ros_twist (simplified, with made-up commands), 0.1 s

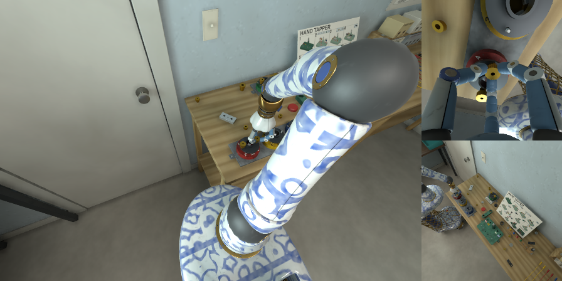R 335 -214 80, 0 -1 -100, -99 17 -1, 18, tips 0 -16 145, 16 10 145, -15 8 145. Base. Head -22 55. Camera 7 124 676, 53 -21 -82, -37 -93 0

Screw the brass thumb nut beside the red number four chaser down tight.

twist: {linear: {x: -0.001, y: -0.005, z: 0.005}, angular: {x: 0.00, y: 0.00, z: 0.00}}
gripper: {position: 0.004}
thumb: {thumb_x: 0.000, thumb_y: -0.063, thumb_z: 0.037}
index: {index_x: 0.093, index_y: 0.042, index_z: 0.059}
middle: {middle_x: -0.086, middle_y: 0.067, middle_z: 0.062}
cmd_vel: {linear: {x: 0.000, y: 0.000}, angular: {z: 0.00}}
head: {pan: 0.00, tilt: 0.00}
